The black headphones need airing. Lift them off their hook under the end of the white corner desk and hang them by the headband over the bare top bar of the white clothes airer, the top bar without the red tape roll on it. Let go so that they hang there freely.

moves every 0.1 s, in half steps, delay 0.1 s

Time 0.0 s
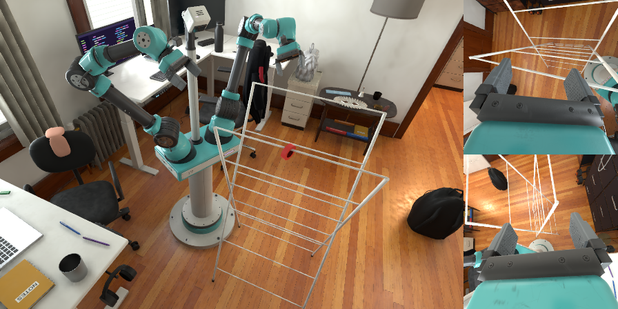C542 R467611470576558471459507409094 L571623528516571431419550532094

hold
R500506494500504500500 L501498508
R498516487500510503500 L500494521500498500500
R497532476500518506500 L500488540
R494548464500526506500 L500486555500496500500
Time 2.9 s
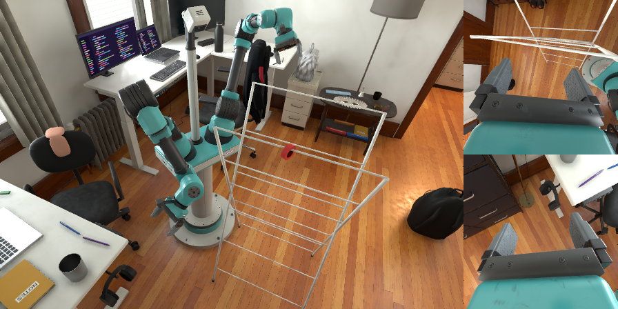C542 R437738394436566460435482574094 L571618550519571432417549527094

R467614459495540503500
R467616462495540503500
R466616463495540503500
R465616467492542503500
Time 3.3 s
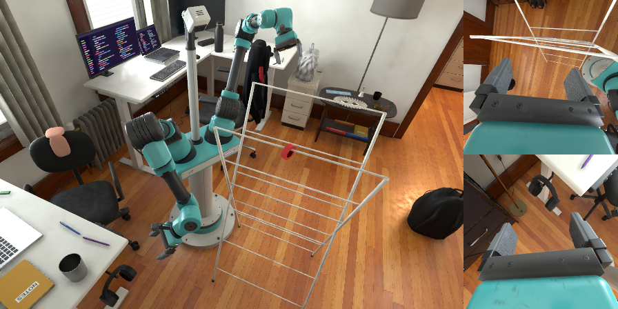C542 R431760387426563477458484589094 L571618550519571432417549527094

R462616470492542503500
R461616472492540503500
R457612477492540503500
R455610482490542502500
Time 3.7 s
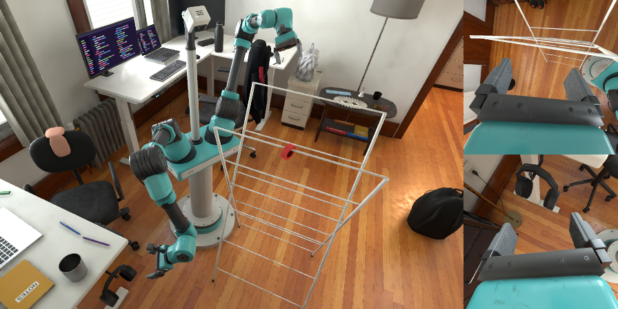C542 R422786380420560498489489599094 L571618550519571432417549527094

R451606490489542504500
R449596498490542505500
R447586507493540505500
R450568513495534503500
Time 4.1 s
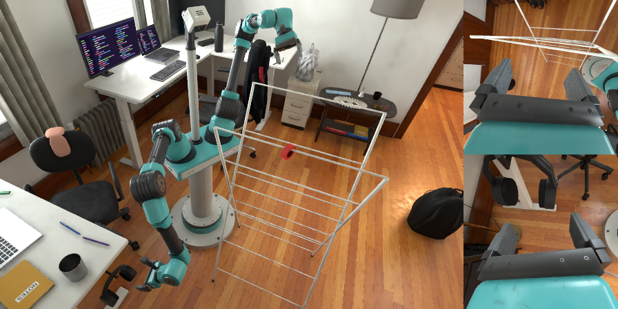C542 R411808379421558520522496598094 L571618550519571432417549527094

R458550512495528503500
R470530511496520502500
R482516509499510502500
hold
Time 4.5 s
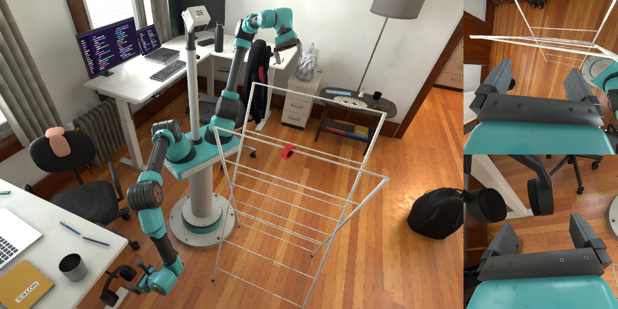C542 R402818382425557533540500592094 L571618550519571432417549527094

hold
hold
hold
R489500507500500500474
R476502516
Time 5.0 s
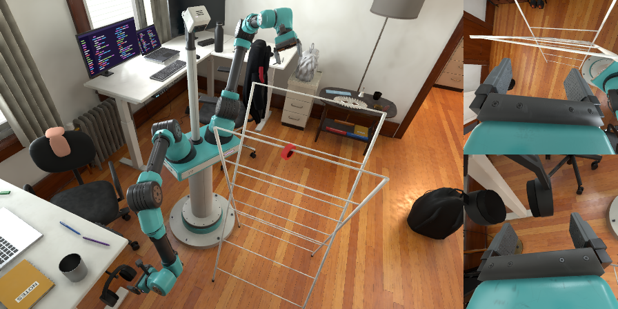C542 R402818382425557533540500592094 L571618550519571432417549527094

R462510523500498500500
R454518526
R454526524500498500500
R460526519
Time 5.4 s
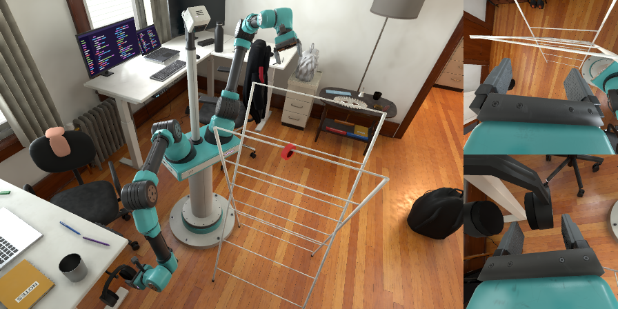C542 R395820386425557532539500592068 L571618550519571432417549527094

R471522512
R479516509
R488510505
hold
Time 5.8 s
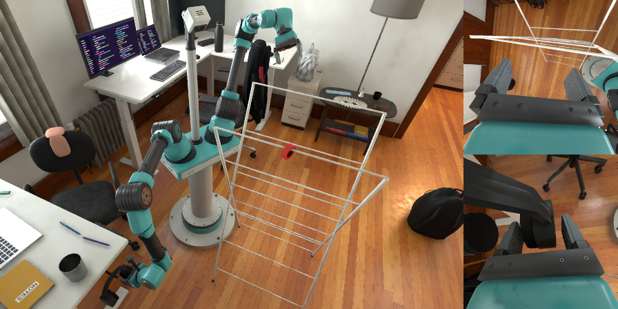C542 R388825389424557532539500592068 L571618550519571432417549527094

hold
R500500500498500499460
R500500500498500499460
R500500500500500500460
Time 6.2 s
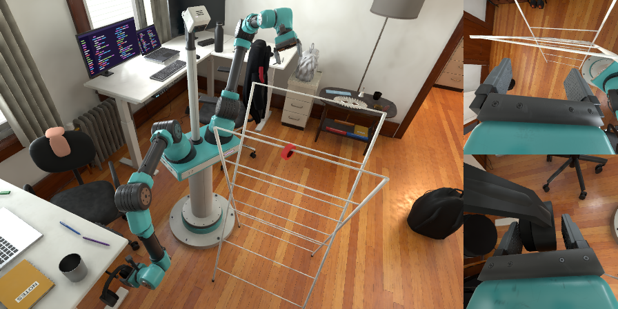C542 R387825390424557532539500592068 L571618550519571432417549527094

R500500500500500500460
R500500500500500500460
R500500500500500500460
R501500498500500500490
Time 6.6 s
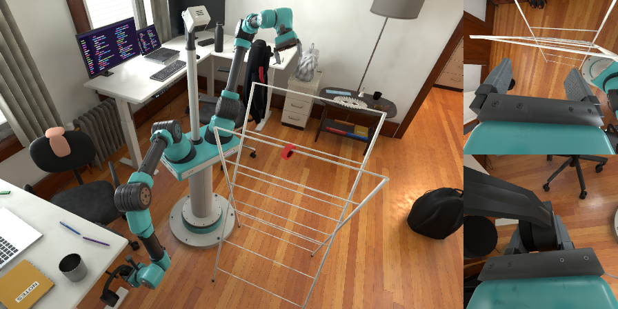C542 R387825390425558531539500592042 L571618550519571432417549527094

R501500498500500500490
R500500500500500500490
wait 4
R501492498
R503482500
R504476498
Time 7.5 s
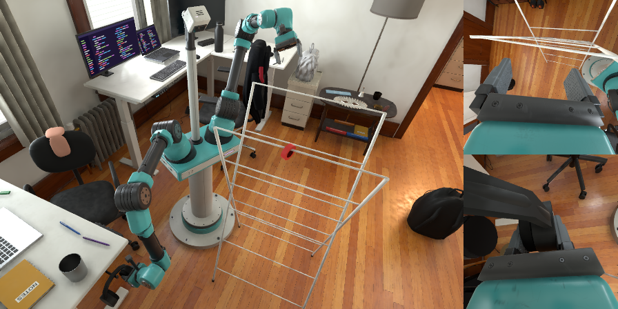C542 R387824389425558532539500592042 L571618550519571432417549527094

R504476498
R503476497
R503478497
R503486500
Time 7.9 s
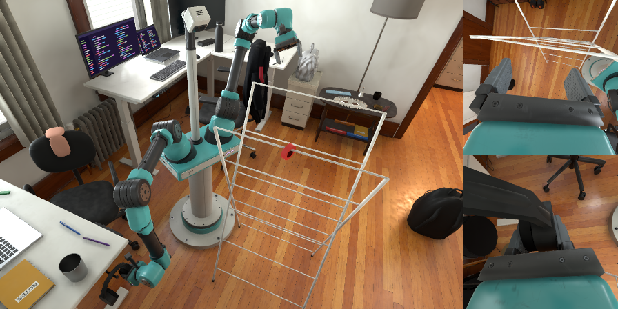C542 R388819389425558532539500592042 L571618550519571432417549527094

hold
hold
hold
R514498493
R532496488
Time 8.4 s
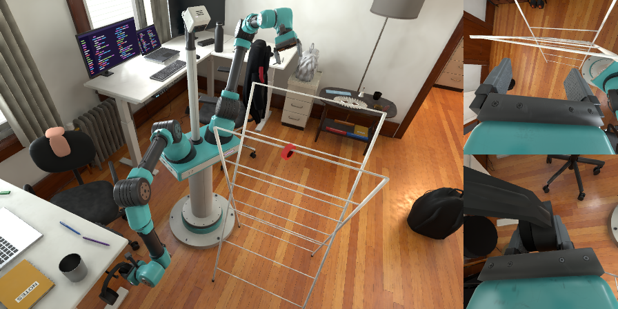C542 R388818389425558532539500592042 L571618550519571432417549527094

R547496482
R555492479499498502500
R559476480499490502500
R560456482500484500500
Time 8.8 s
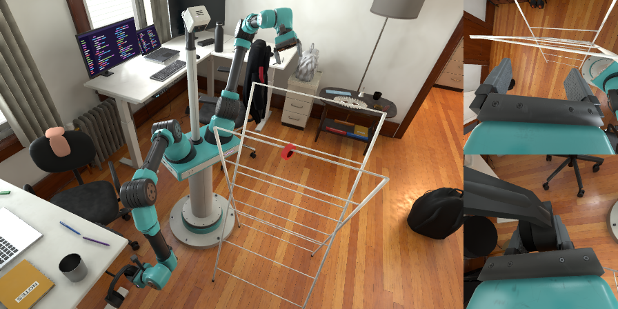C542 R398817385424558531538500592042 L571618550519571432417549527094

R561440481501480498500
R563430478502478501500
R566418475502474501500
R567406473500472500500
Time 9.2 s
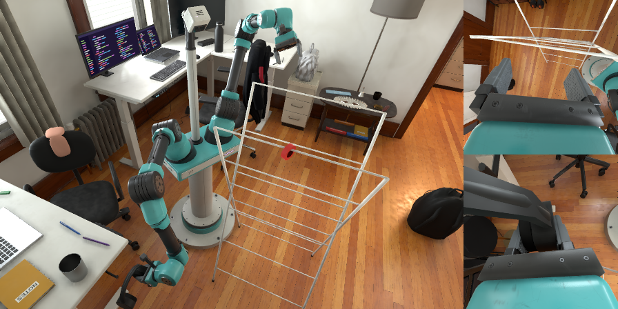C542 R411805381421557520524499597042 L571618550519571432417549527094

R566400475500470500500
R565396474500470500500
R560392472500472500500
R556390474498472499500
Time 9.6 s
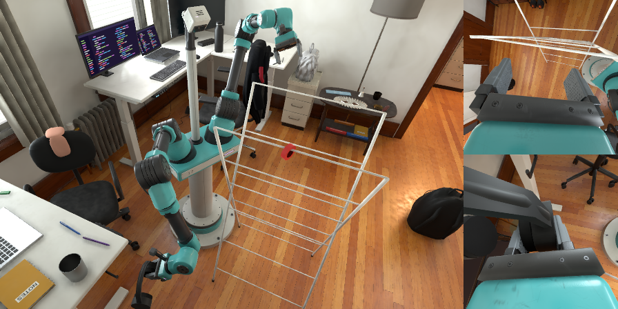C542 R426784375418558502502498600042 L571618550519571432417549527094

R555388473498470499500
R552386473500472500500
R550386475500472500500
R549386476500472497500
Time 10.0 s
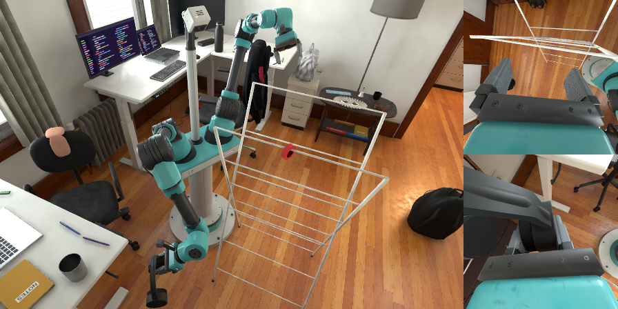C542 R438759370420558485480498598042 L571618550519571432417549527094

R548386478500472497500
R548384478498472499500
R547382479498472499500
R544384482500472497500
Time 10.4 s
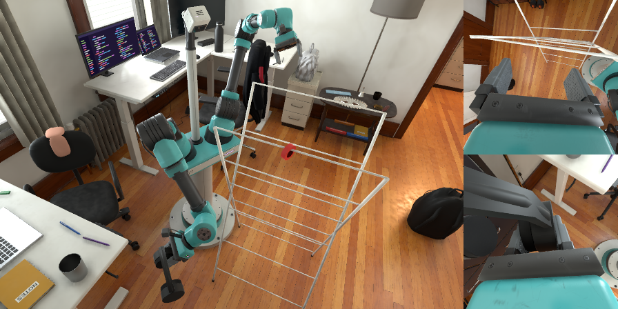C542 R449734365426560468459498591042 L571618550519571432417549527094

R546382486500470497500
R546384489500470497500
R546382492498470499500
R549382495497470497500
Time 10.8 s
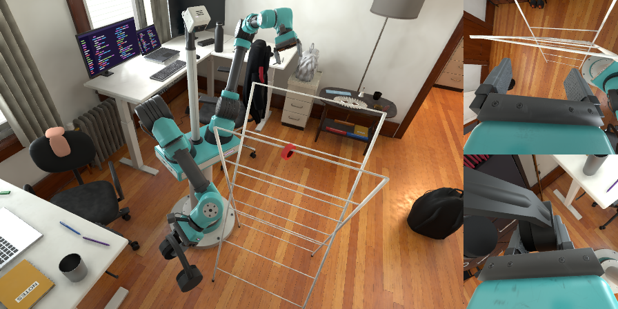C542 R458709362436561453440498580042 L571618550519571432417549527094

R550384500498470499500
R550384506498468499500
R552384513500468497500
R555386518500466497500
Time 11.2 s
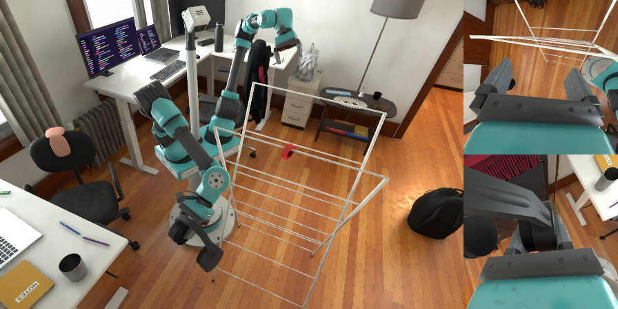C542 R469683362450562440422498563042 L571618550519571432417549527094

R560390525497466497500
R565394532497464497500
R570402538498464499500
R572404545500464497500
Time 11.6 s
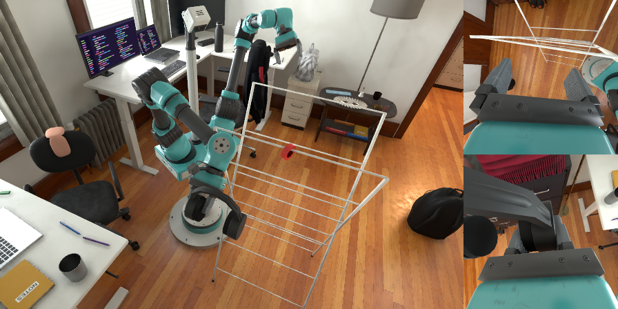C542 R482659367468562428409500541042 L571618550519571432417549527094

R574412552498464496500
R579418559497462497500
R582428567497462497500
R585436573497464497500
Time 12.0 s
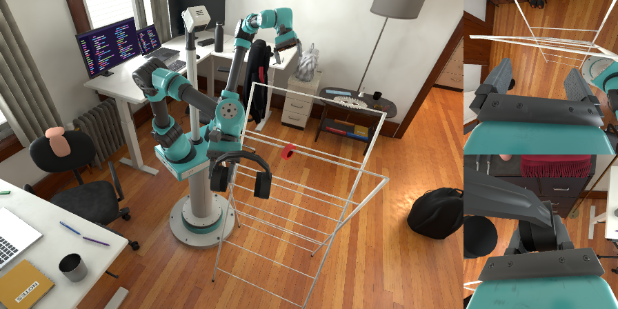C542 R499639379490562422401501513042 L571618550519571432417549527094

R583442578497464497500
R586452584497464497500
R585460588498466499500
R586468594498466499500
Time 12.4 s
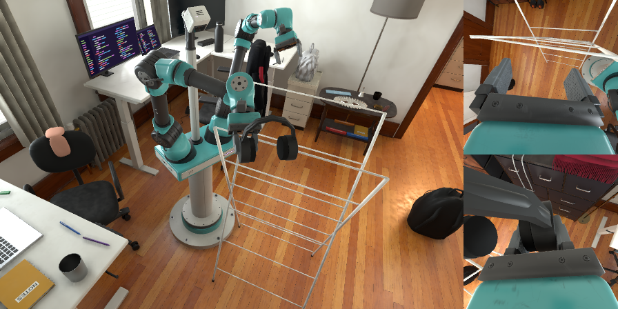C542 R517626396513560421401502485042 L571618550519571432417549527094

R581474596498468499500
R580480597498468499500
R582486601498468499500
R579488601498468499500
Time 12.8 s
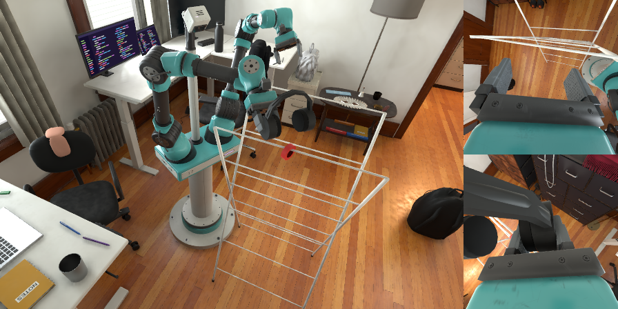C542 R536620416532559426408501461042 L571618550519571432417549527094

R578494603498468499500
R575498606500468500500
R577500607500468500500
R574502605500468497500
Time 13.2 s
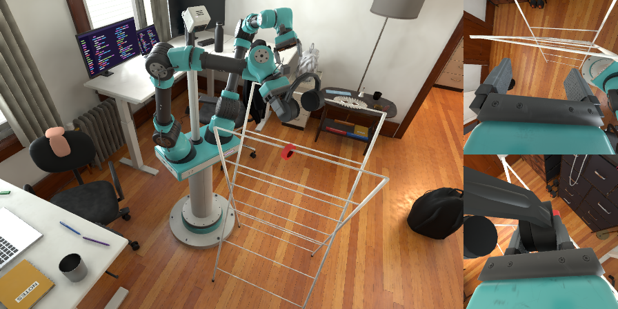C542 R553619439549558435420500439042 L571618550519571432417549527094

R575508609500466497500
R573514609501466498500
R570520609501466498500
R567526610501466498500
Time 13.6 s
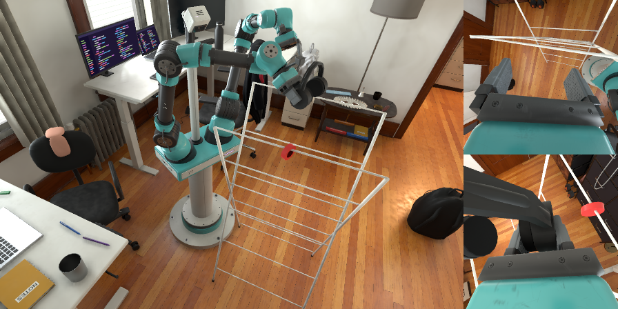C542 R569620463564557449438500422042 L571618550519571432417549527094

R563534608500466500500
R558540607500466500500
R549544594502468501500
R538546579502472501500
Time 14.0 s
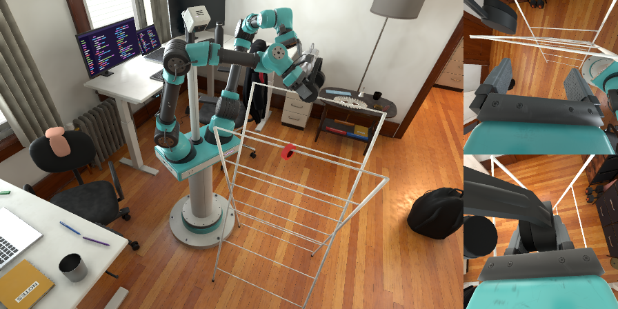C542 R583626487575557467460499408042 L571618550519571432417549527094

R526538559503480500500
R516528537503488500500
R509516518502494501500
hold
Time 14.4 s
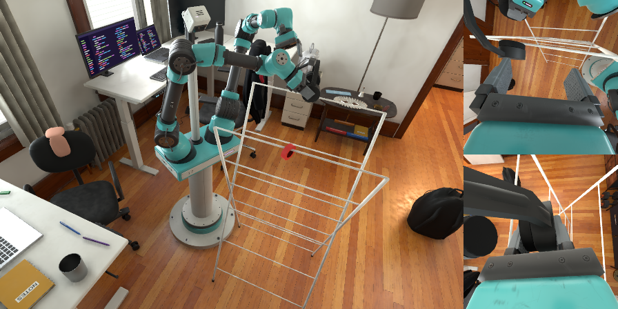C542 R590635501579558480476499403042 L571618550519571432417549527094

hold
R498498499501500498500
hold
hold
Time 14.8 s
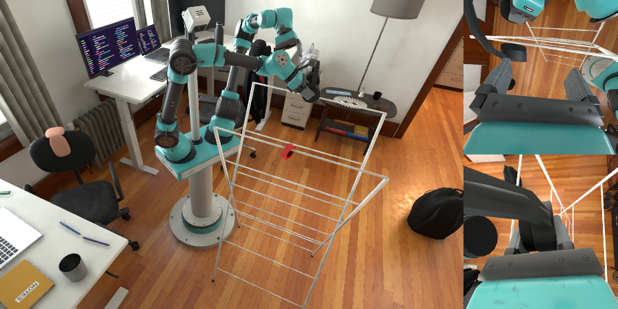C542 R590635501579558480476499403042 L571618550519571432417549527094

R502516501
R503536505503500500500
R505560507
R503578505
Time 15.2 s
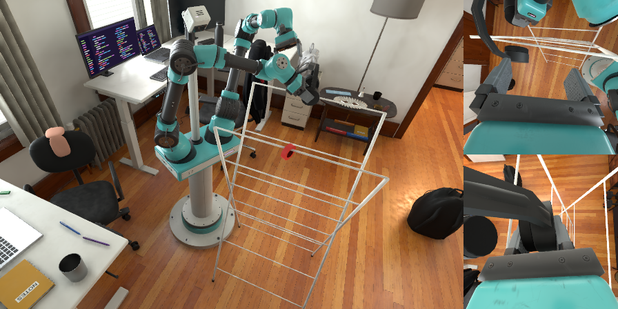C542 R591642502579558480476500403042 L571618550519571432417549527094

R502592501
R500590500
R500586506
R499576510
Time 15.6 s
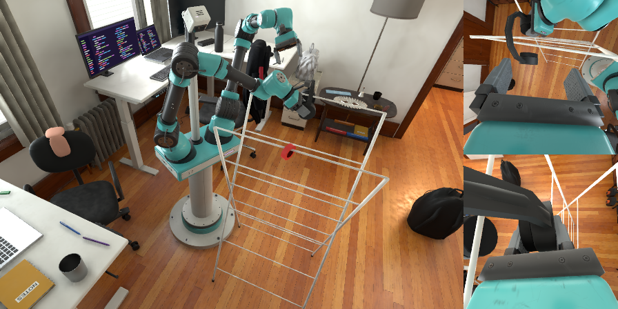C542 R591660502579557480476500403042 L571618550519571432417549527094

R499560510
R501546508
R500532506
R502520504
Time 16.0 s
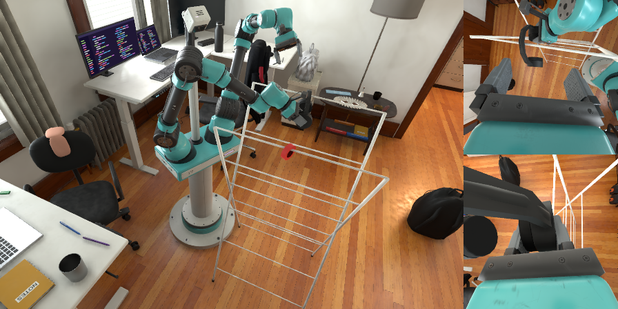C542 R591672504580557480476500403042 L571618550519571432417549527094

R502508501
hold
hold
R500504497499500502526
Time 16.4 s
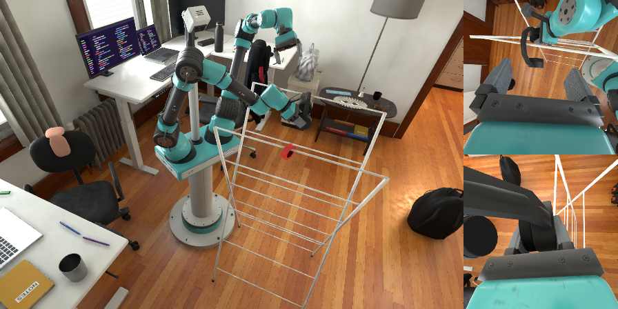C542 R591673505580557481476501403042 L571618550519571432417549527094

hold
hold
hold
hold
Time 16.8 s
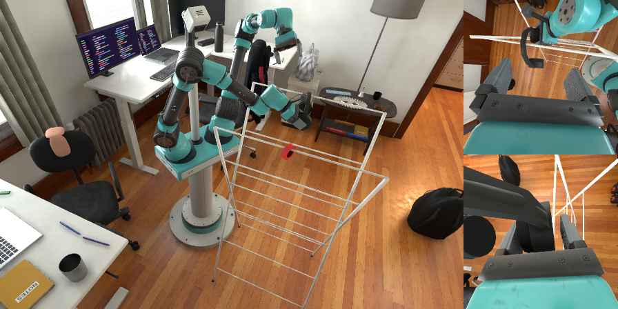C542 R591674504579558481476500403068 L571618550519571432417549527094

hold
R499498502
R487490502
R474480506
R454466511
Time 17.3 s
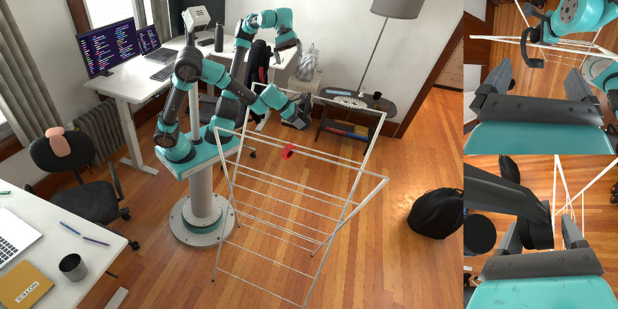C542 R589672505579557481476500403068 L571618550519571432417549527094

R437456512500500500526
R423448500
R419448487
R422448481
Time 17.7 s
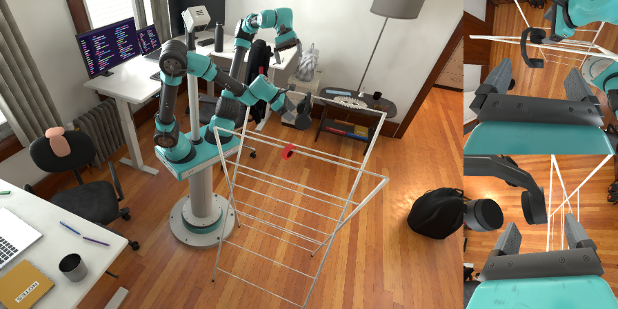C542 R575662506580557481476500403083 L571618550519571432417549527094

R429454479
R446468483
R464476487
R484488494
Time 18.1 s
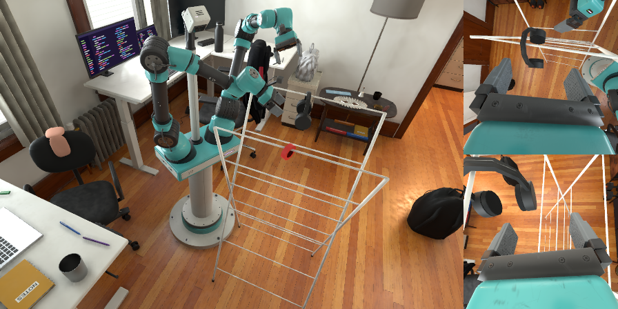C542 R561654502580557481476500403094 L571618550519571432417549527094

hold
hold
R500500500
hold
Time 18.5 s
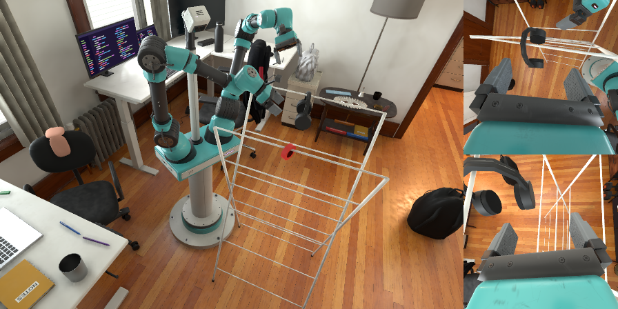C542 R560653501579558481476500403094 L571618550519571432417549527094

hold
hold
hold
hold
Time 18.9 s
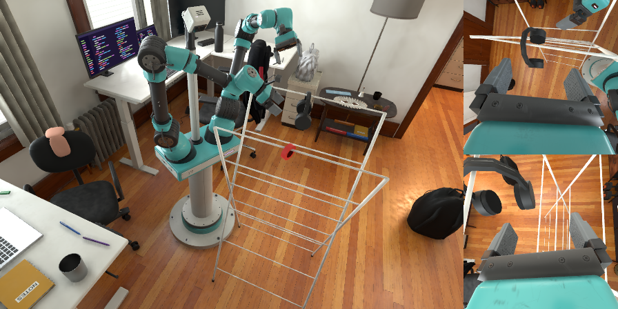C542 R560653501579558481476500403094 L571618550519571432417549527094

done
